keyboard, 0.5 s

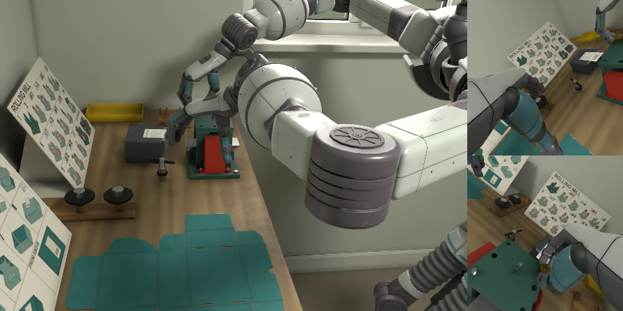R -74 587 1424, -3 100 -2, -95 -3 -30, 17, tips 22 41 151, 33 78 153, 9 78 152. L -51 557 1092, -12 99 5, 92 13 -36, 119, tips 21 13 152, 34 -129 154, 9 -130 155. Base. Camera 758, 2 47 88, 100 -5 0

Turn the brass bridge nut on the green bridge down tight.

R> r1 w1 e22 x16 thumb 1 3 -1 index 0 -2 0 middle 0 -3 0
